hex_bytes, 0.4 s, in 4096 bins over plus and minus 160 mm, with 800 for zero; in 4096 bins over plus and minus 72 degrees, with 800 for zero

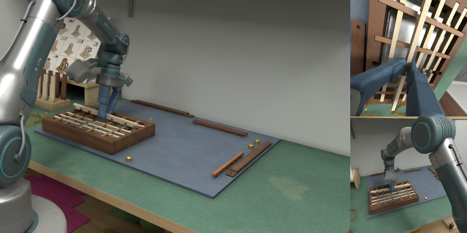R -224 433 1264, -14 98 -17, -54 -22 -82, 9. Base. Camera 506, 2 32 95, 100 -6 0

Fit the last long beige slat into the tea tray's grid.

7F87F183A800800800FEA800800800
